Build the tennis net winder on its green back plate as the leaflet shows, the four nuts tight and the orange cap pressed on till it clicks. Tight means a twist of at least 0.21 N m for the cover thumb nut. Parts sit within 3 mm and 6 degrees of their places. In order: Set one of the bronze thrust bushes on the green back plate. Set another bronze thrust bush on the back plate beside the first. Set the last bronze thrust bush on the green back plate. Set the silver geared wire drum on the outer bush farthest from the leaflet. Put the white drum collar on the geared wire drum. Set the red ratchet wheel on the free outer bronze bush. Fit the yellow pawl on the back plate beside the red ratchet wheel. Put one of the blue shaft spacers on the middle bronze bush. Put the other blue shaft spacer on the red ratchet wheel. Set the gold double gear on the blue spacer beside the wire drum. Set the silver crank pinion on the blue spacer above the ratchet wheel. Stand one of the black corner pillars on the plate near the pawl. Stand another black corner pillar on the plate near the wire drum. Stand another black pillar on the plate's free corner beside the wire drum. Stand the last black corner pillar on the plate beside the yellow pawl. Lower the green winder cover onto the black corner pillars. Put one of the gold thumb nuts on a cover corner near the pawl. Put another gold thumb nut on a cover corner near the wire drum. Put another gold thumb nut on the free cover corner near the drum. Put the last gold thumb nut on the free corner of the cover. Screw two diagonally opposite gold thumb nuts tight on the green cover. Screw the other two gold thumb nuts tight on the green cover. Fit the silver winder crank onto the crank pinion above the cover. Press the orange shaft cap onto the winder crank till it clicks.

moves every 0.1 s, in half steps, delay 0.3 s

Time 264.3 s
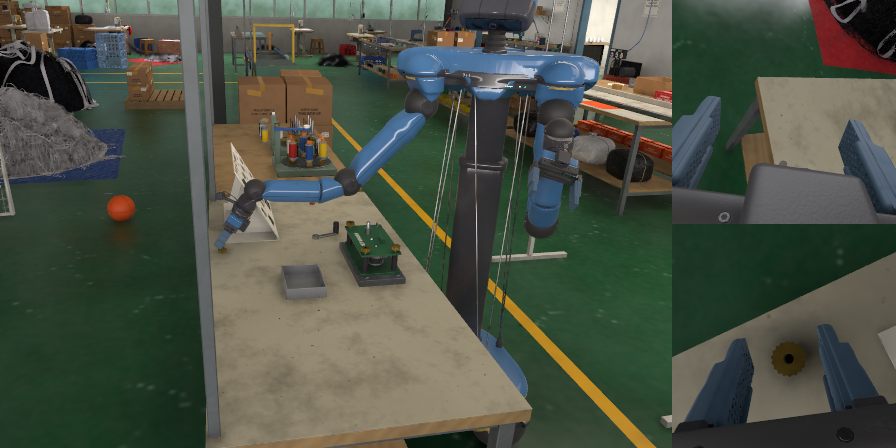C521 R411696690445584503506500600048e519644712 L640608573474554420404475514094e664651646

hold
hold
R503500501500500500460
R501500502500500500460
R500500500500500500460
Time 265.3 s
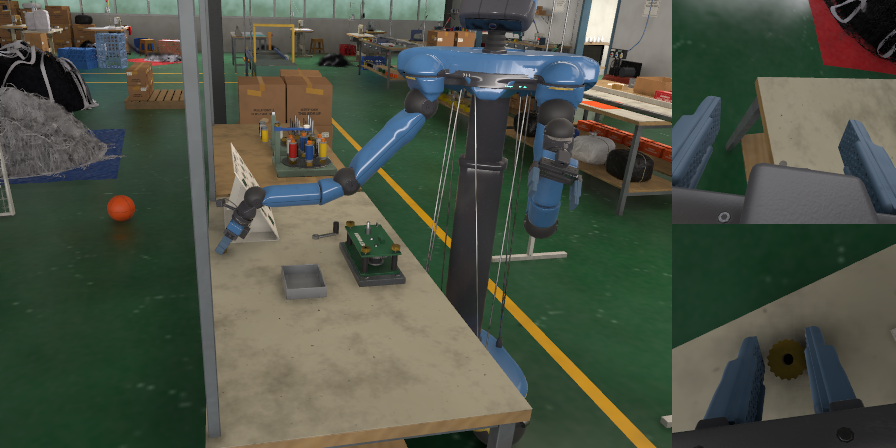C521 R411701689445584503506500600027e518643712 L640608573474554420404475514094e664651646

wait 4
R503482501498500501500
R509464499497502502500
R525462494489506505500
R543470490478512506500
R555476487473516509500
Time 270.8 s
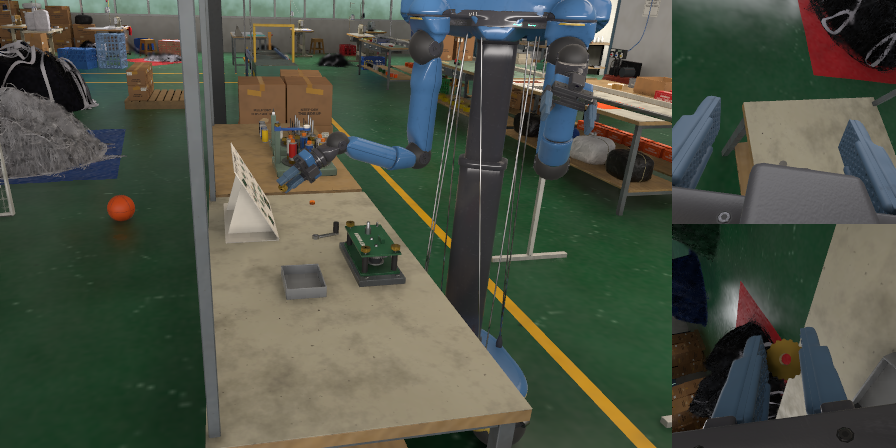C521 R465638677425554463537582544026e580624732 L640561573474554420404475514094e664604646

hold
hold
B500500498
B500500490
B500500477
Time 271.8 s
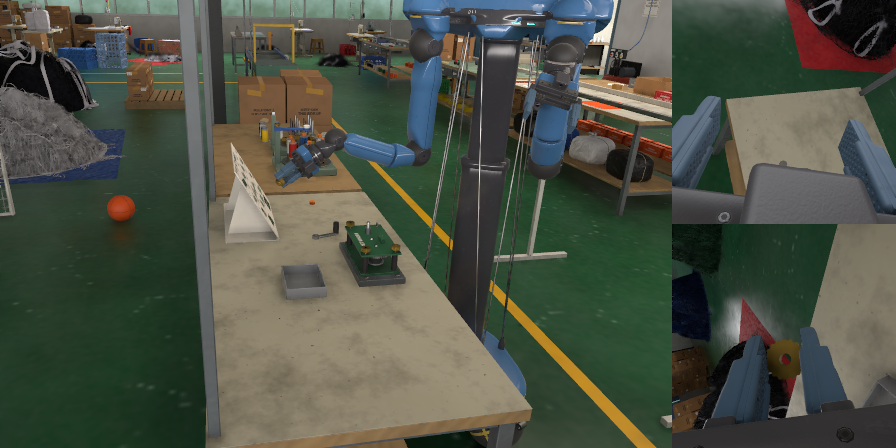C521 R461638692422554469540582541026e580623736 L626561573467554423406475523094e658604644

B500500429
B500500432
B500500438
B500500447
B500500458
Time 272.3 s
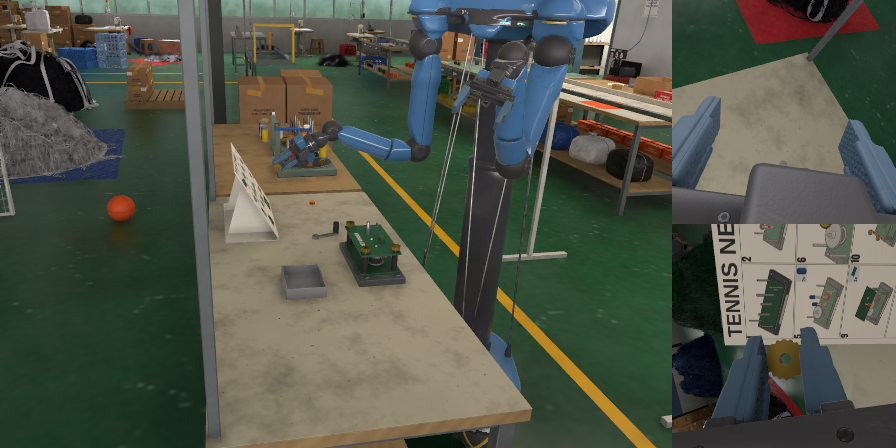C521 R455638739416554491550582529026e582623751 L584561581448554434415475546094e635604642

B500500472
B500500486
hold
hold
hold
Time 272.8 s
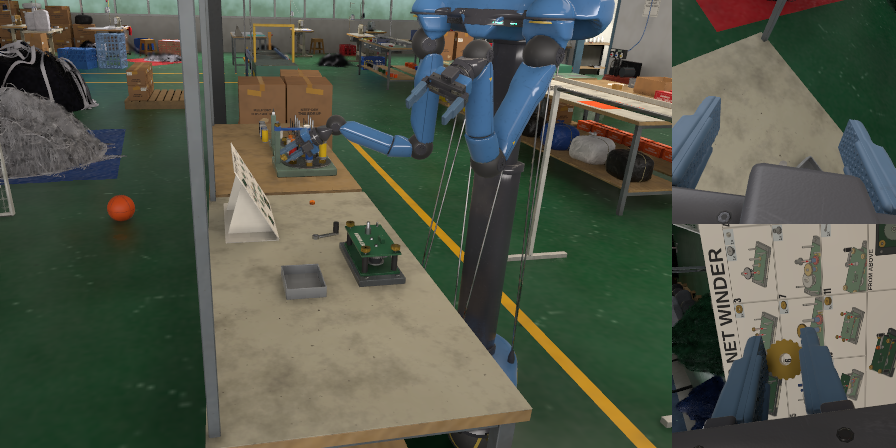C521 R458638768416554504554582521026e586623760 L560561592438554443423475559094e618604644

hold
hold
R511504491505498497500
R523508479509494492500
R535514465515492486500
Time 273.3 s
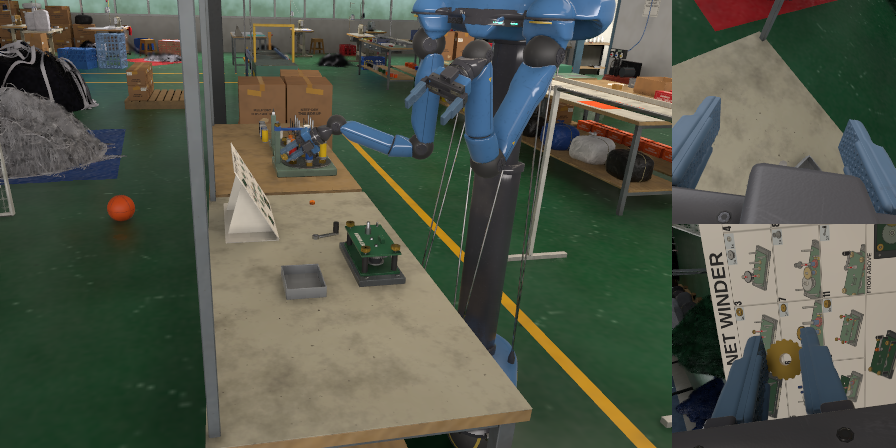C521 R459638768416554505554582521026e586623761 L560561592438554443424475559094e617604644

R546520456520490483500
R555528448522486482500
R561534442524484481500
R562540441524482481500
R564540440525480483500
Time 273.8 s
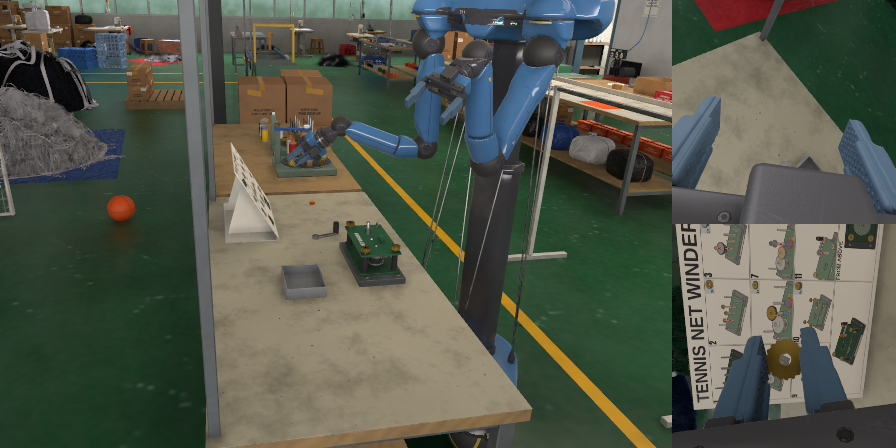C521 R467642760422562507560572535026e590623761 L560561592438554443424475559094e617604644

R566540439523478484500
R568540438524478485500
R568538438522476486500
R568534438520472488500
R567530441520472490500
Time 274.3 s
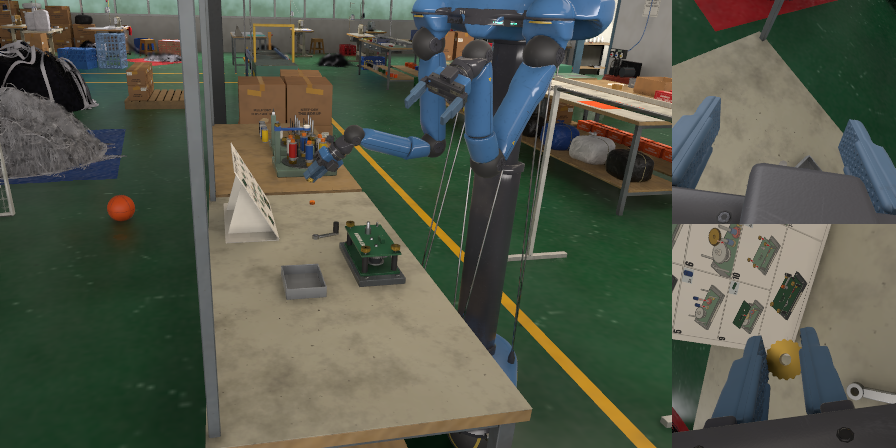C521 R485653743432573509562550561026e598622765 L560561592438554443424475559094e617604644

R568528442518472491500
R569524444518470491500
R572520445518468491500
R571516447516468492500
R573514451514468492500
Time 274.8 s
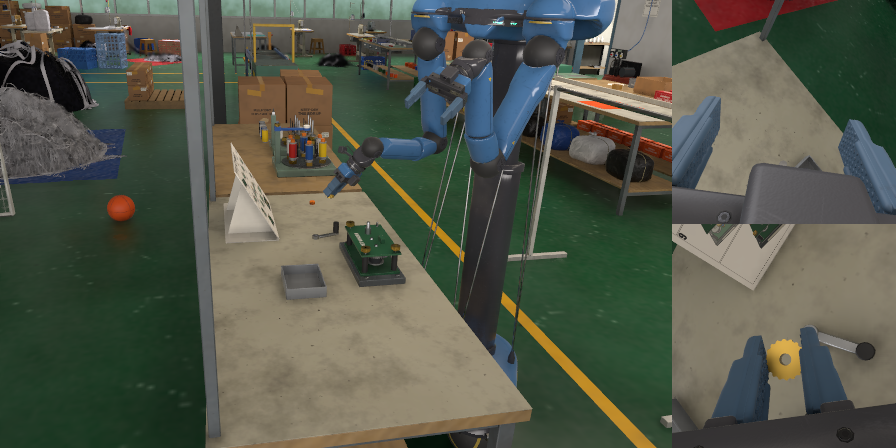C521 R504662726437577508547530583026e601621773 L560561592438554443424475559094e617604644

R574510453514468492500
R575508454515468493500
R576506459515468493500
R576506463514468492500
R572508468512470493500
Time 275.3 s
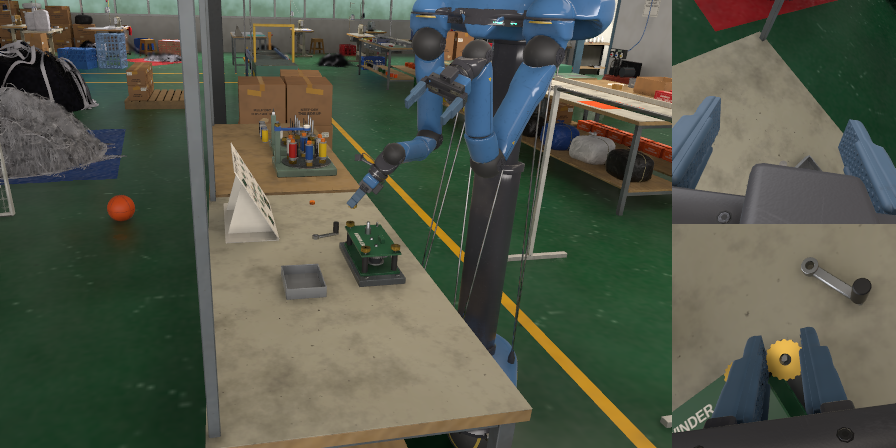C521 R524665712440580502520513597026e597620781 L560561592438554443424475559094e617604644

R562512474509474495500
R541520482507482496500
R521526492502492496500
R507518496
R502506499
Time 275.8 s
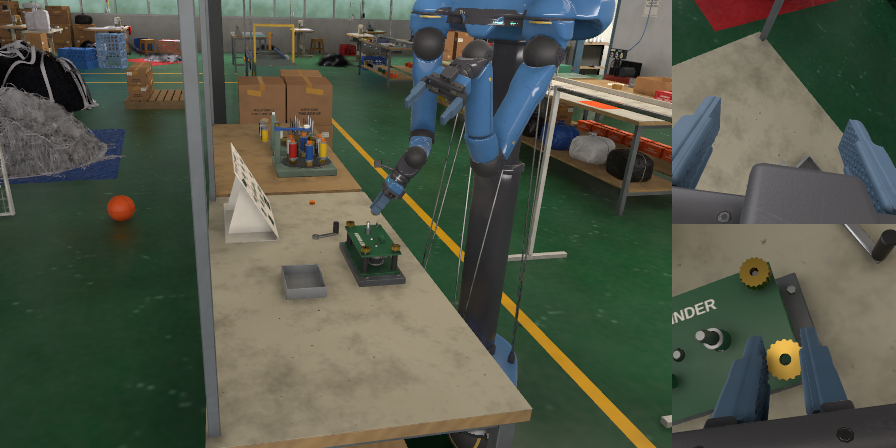C521 R542668703444583496494501600026e591619784 L560561592438554443424475559094e617604644

hold
hold
R497504499502500499500
R496510498503500501500
R497512499
R500512500
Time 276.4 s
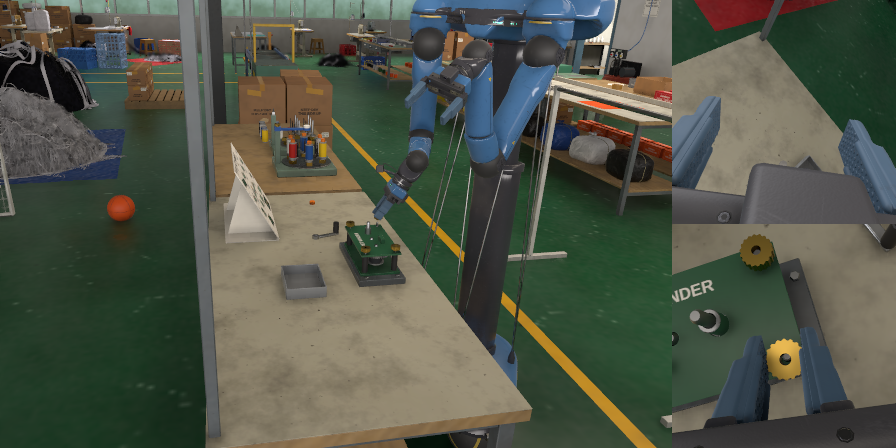C521 R544671703446584495492501600026e590619784 L560561592438554443424475559094e617604644

R500510500
R500508500
R501510502
R501510502
hold
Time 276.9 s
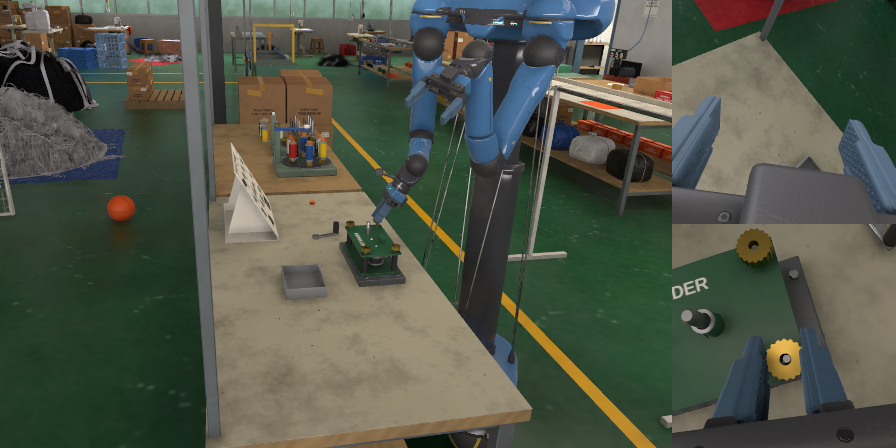C521 R543674702445584496492499600026e590620783 L560561592438554443424475559094e617604644

hold
R500500500500502500514
R500500500500500500508
hold
hold
hold
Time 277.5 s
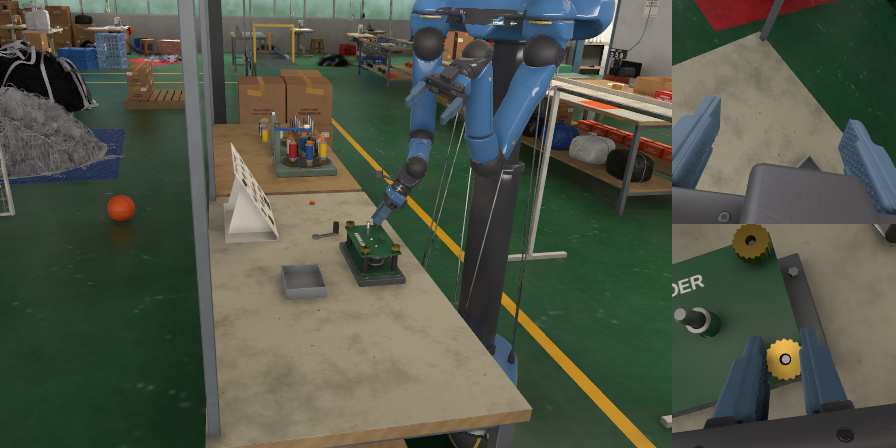C521 R543676702445584496492500600026e590620783 L560561592438554443424475559094e617604644

hold
L501502502500500500460
L499516510502500496460
L498536520504502491460
L497558530508504486500
R500496500500502500500 L496574540510504482460
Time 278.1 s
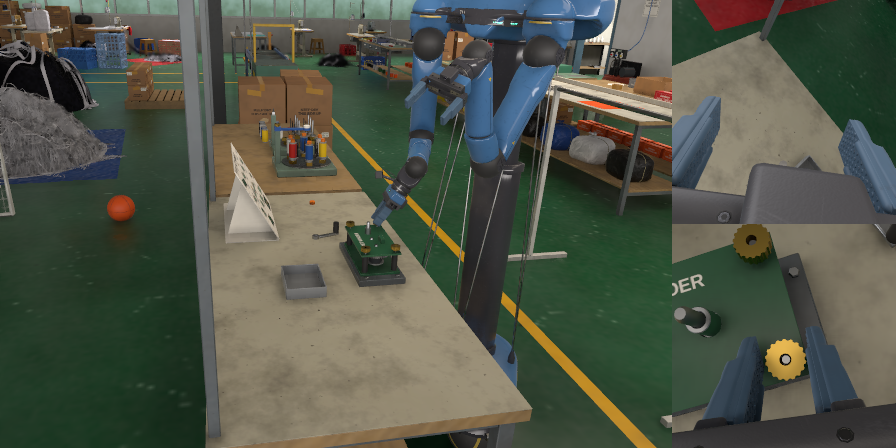C521 R543676702445584496492499600034e590620783 L560561592438554443424475559094e617604644

R500480500499504498500 L495586545511504479471
R497464499495508496500 L495594550513506478500
R489466497485526490500 L496596551513506478500
R479474496473546483510 L496596551513506478500
R475484494470558478500 L495594550513506478500
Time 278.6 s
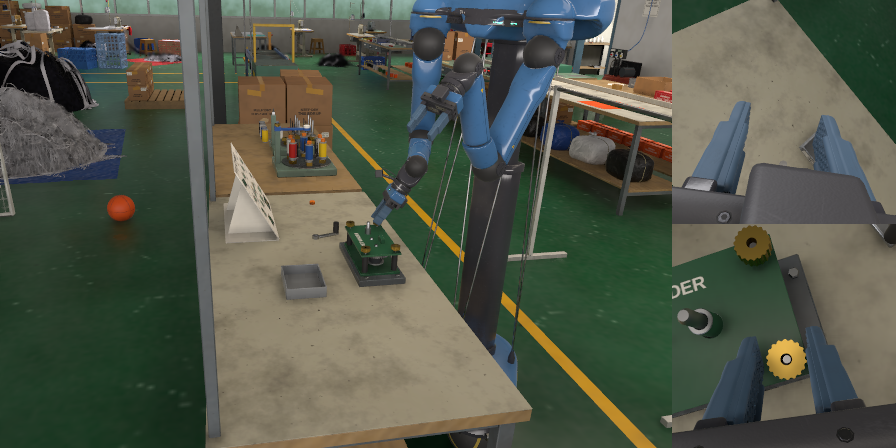C521 R543674702446584496493500600034e590620783 L559578601445566449422481560044e621610653

R473488493469564477500 L495594550514508477500
R473492493472568477500 L495596550514508477500
R473494493475570478500 L496596551515508479500
R473496493478568479500 L496594551515506479500
R474496495481570476500 L496592551515508479500
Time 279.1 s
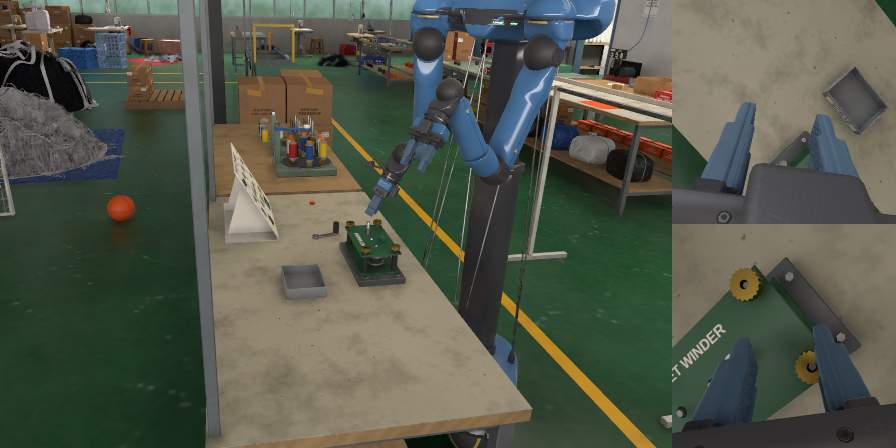C521 R538668701459591497538520590044e592621777 L558605615458582461423491563044e629616664

R474496495484572477500 L496592551514508480500
R473498493488572480500 L496592551515508482500
R473500493489572478500 L496594551516508481500
R474502492490570480500 L496592551516508481500
R475506494494566483500 L496590551516508481500
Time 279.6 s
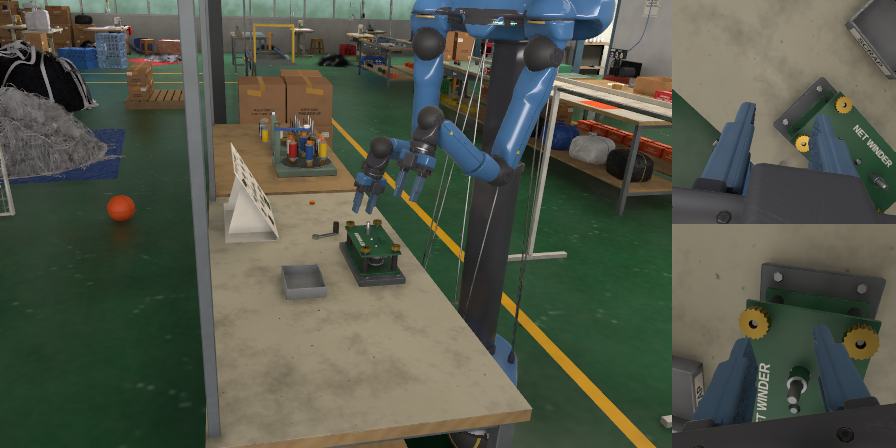C521 R530667699478598499589521540044e588623765 L557631629474593475426497568044e634619671

R479508496497558483500 L498588550517508482500
R486514497499544487500 L498580546514508484500
R491516496500528493500 L498568539513506487500
R495510499501512497500 L499550529511506491500
L499534522508504493500
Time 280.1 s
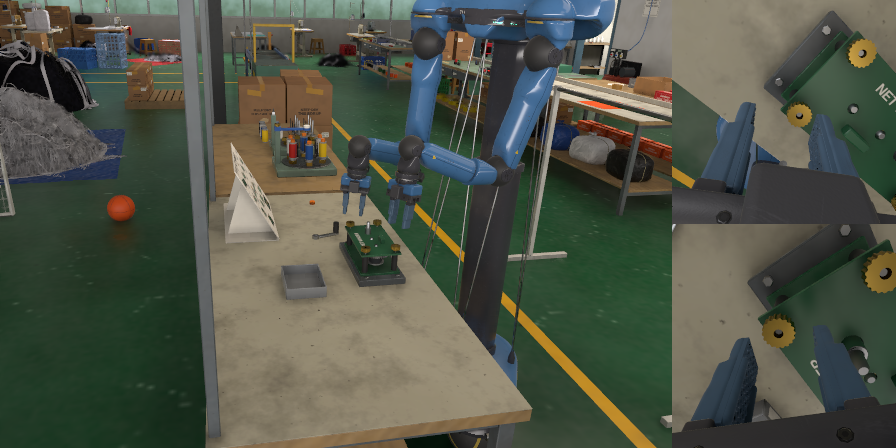C521 R523668698496600500597504477044e580622755 L556657643491599492431500573044e635619673

R501500502500500500500 L500518512
hold
hold
hold
hold
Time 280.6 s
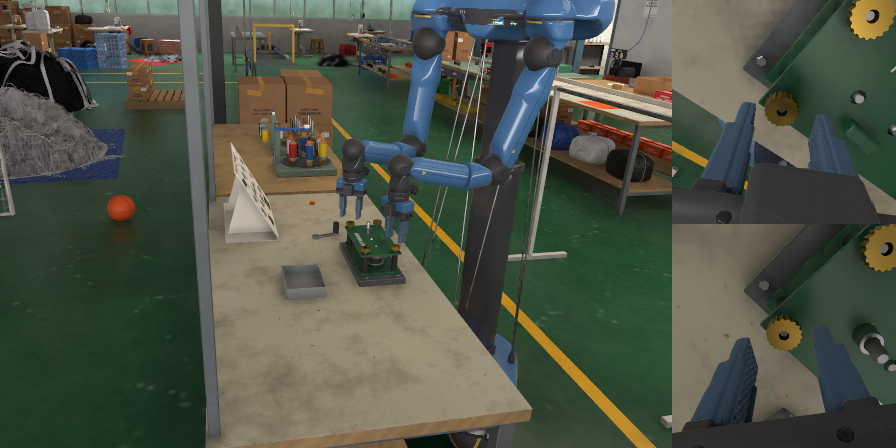C521 R522670697500600500593500464044e578622753 L556670651500600500435500576044e632618673

hold
hold
L499500498
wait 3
R502518499500500500496 L503518501500500500496
R502534499 L503534501
R500540500 L503540501
R500534500 L502534499
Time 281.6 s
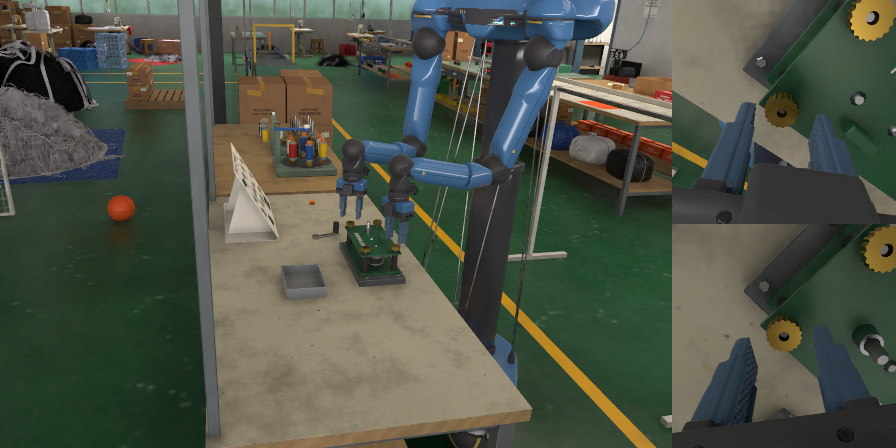C521 R522670698500600500593500464044e578622753 L556670650500600500435500576044e632618673

R500520500 L500520500
hold
hold
R501498502500500500460 L501500502500500500460
R501500502
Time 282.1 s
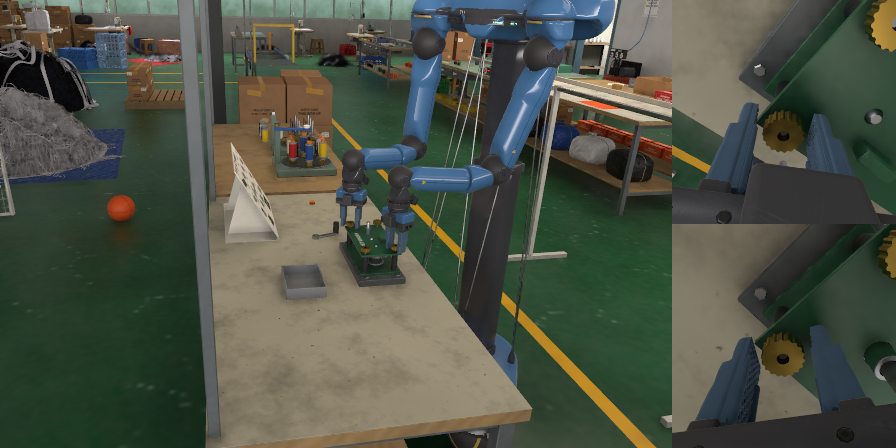C521 R522679697500600500593500464040e579622754 L556679650500600500435500576040e633619673

R500500500
hold
hold
hold
R502500499498508501500 L500500500500508500500
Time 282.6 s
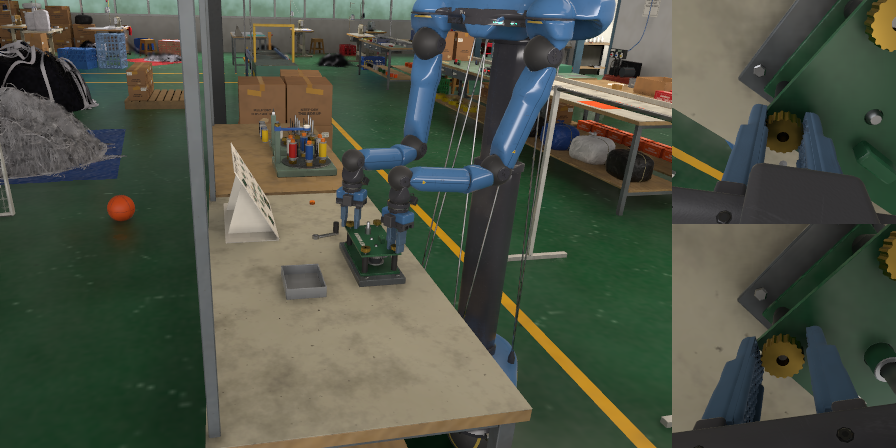C521 R522679697500600501593500464028e579622754 L556679650500600500435500576027e633619673

R502500499498546501500 L500500500500546500500
R500500500500588500500 L500500500500588500500
R500500500500606500500 L500500500500606500500
R500498500500608500500 L500500500500608500500
R502498499500608500500 L500500500500608500500
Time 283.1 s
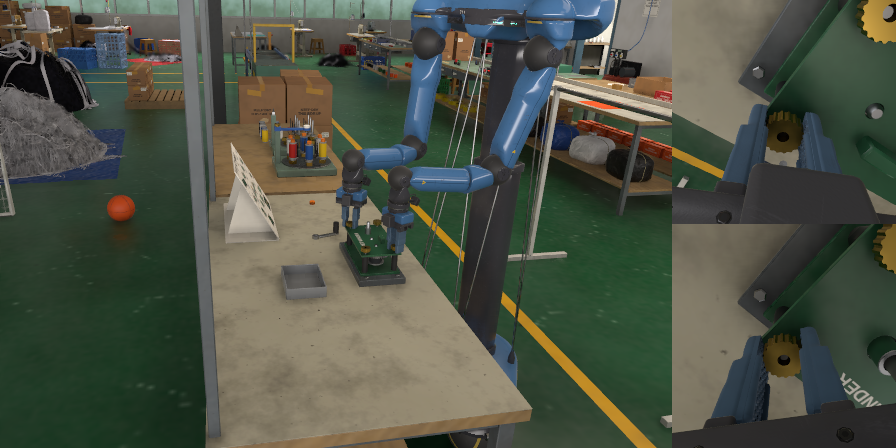C521 R522679697500600500587500450027e579622754 L556679650500600500447500585027e633619674

R502498499500608500500 L500500500500608500500
R502498499500608500500 L500500500500608500500
R502498499498608501500 L500498500500608500500
R502498499498608501500 L500498500500610500500
R502498499500610500500 L500498500500610500500
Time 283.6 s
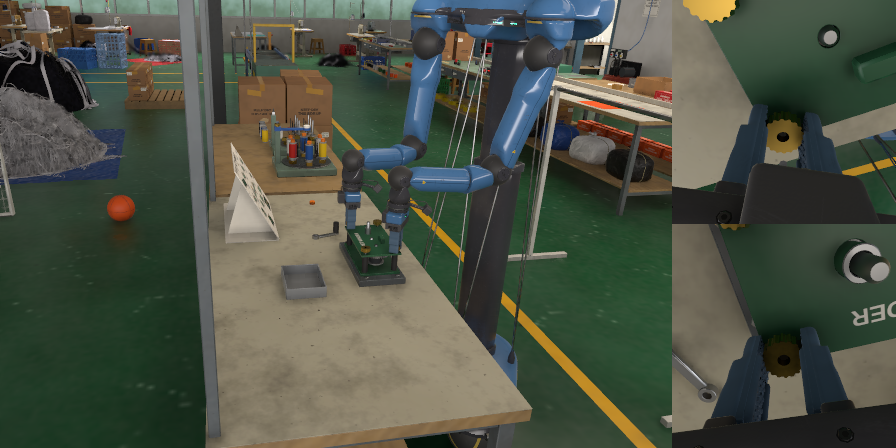C521 R522679698500600501502501400027e579622754 L556679651500600500546500589027e633619674

R502498499500610500500 L500498500500608500500
R502498499498608501500 L500498500500608500500
R502498499498608501500 L500498500500608500500
R502498499500608500500 L499498498500608500500
R502498499498608501500 L499498498500610500500
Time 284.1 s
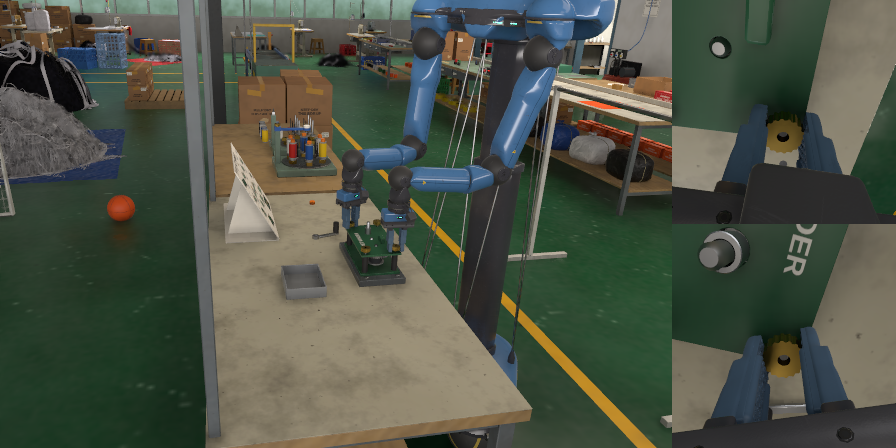C521 R522679698500600501414500448027e579622754 L556679651500600500600500505027e633619674

R502498499498602501500 L499498498500602500500
R502498499500562500500 L499498498500562500500
R502498499500522500500
hold
L499498498500500500500
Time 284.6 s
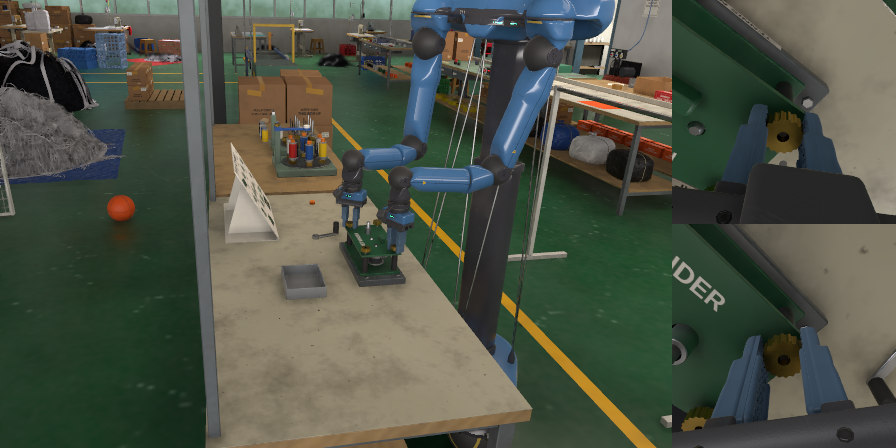C521 R522679698500600500411500546027e579622754 L556679651500600500557500418027e633619673

hold
hold
R500498500500498500514 L499498498498498501515
R500498500500498500509 L499498498498498501509
hold
hold
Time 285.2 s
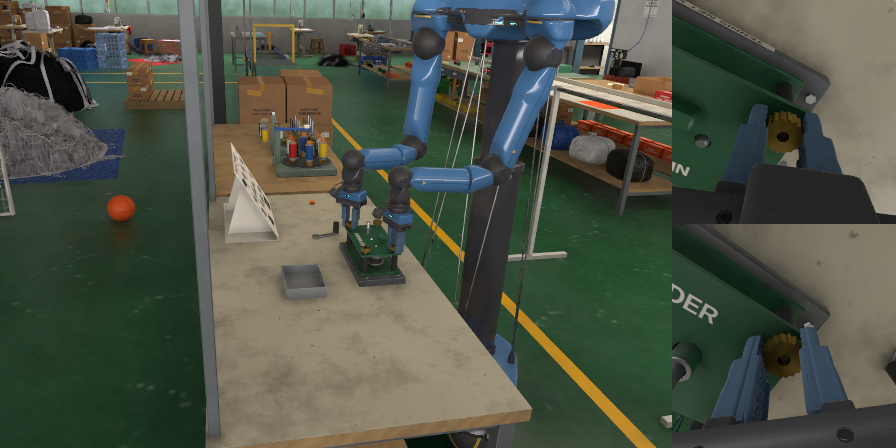C521 R522679698500600500416500554027e579622754 L556679651500600500548500412027e633619673

hold
L501500502
R500500500500492500500 L501500502500492500500
R502500499500454500500 L500500500500454500500
R502498499500412500500 L500500500500414500500
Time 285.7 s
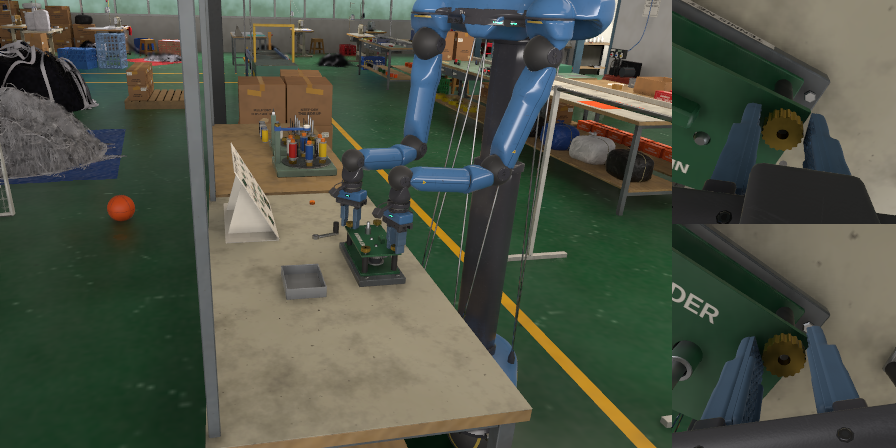C521 R522679697500600500416500554036e579622754 L556679650500600500549500413036e633619673

R500498500500394500500 L500500500500396500500
R500500500500392500500 L500500500500392500500
R500500500500392500500 L500498500500390500500
R501500502500392500500 L501498502500390500500
R501500502500392500500 L501500502500392500500
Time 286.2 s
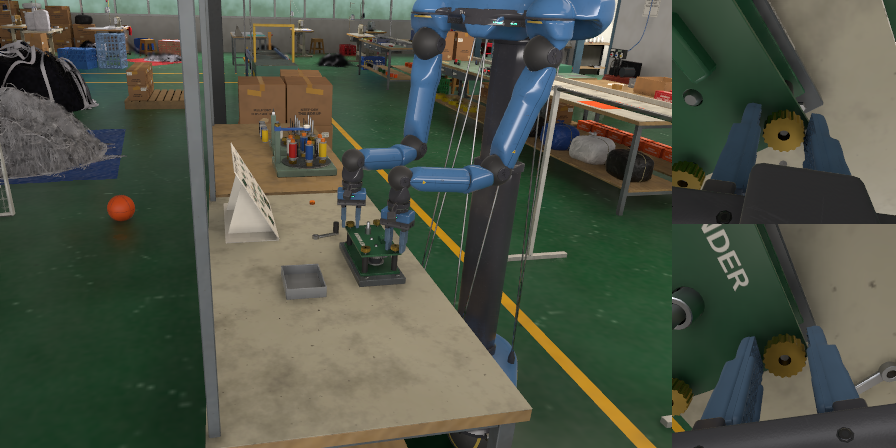C521 R522679697500600500400500490036e579622754 L556679650500600500592500461036e633619674

R500500500500392500500 L500500500500392500500
R500498500500392500500 L500500500500392500500
R500498500500392500500 L500500500500392500500
R500500500500392500500 L500500500500392500500
R500500500500392500500 L500498500500392500500
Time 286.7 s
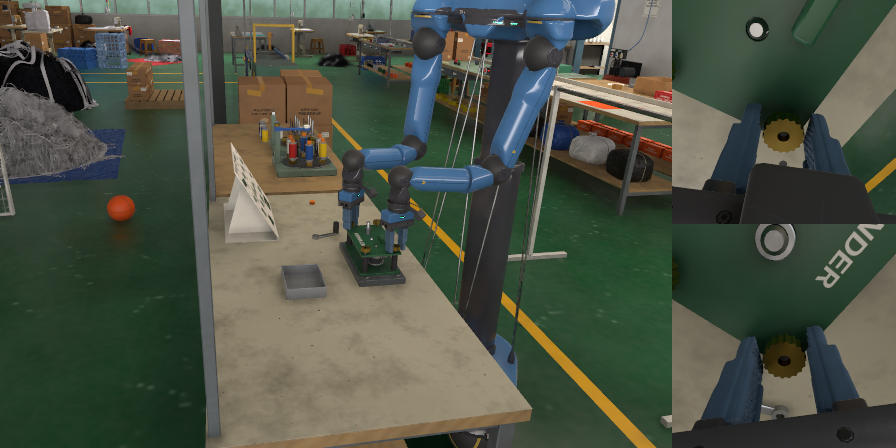C521 R522679697500600500458500409036e579622754 L556679651500600500580500560036e633619674

R500500500500392500500 L500498500500392500500
R500500500501392502500 L500500500500392500500
R500498500501392502500 L502500499500392500500
R500498500502392499500 L500498500500392500500
R500500500502390499500 L500498500500390500500
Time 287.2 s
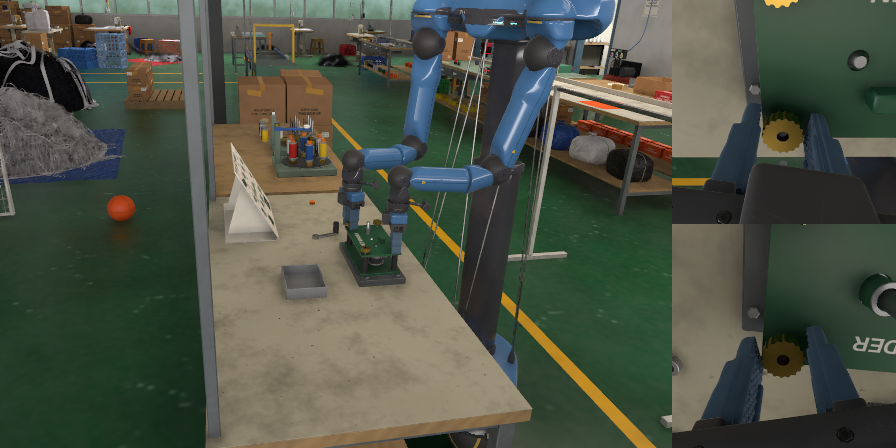C521 R522679697500600500557500418036e579622754 L556679651500600500489500599036e633619674

R500500500500392500500 L500500500500390500500
R501500502500392500500 L500500500500392500500
R501500502500392500500 L500500500500392500500
R500498500500392500500 L501500502500392500500
R500498500500392500500 L501498502498392501500
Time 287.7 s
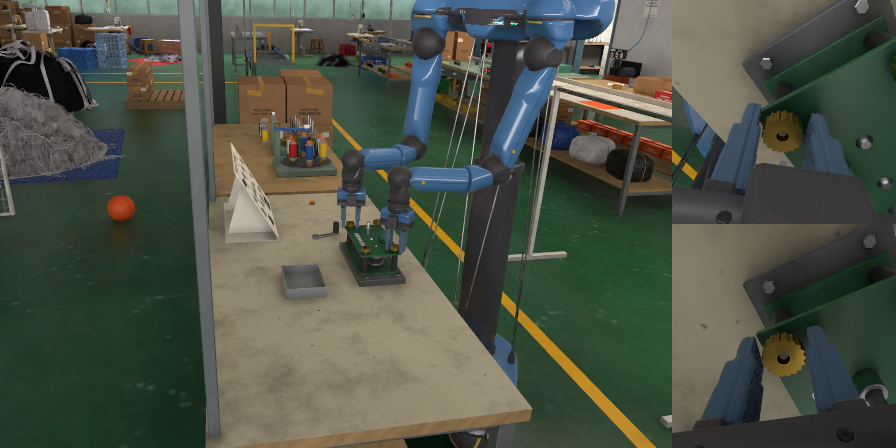C521 R522679697500600500600500508036e579622754 L556679650501600500408501540036e632619673

R500500500500392500500 L500498500498392501500
R500500500500392500500 L500500500500392500500
R500500500500392500500 L500500500500392500500
R500498500500392500500 L500500500500392500500
R500498500500390500500 L500500500500392500500
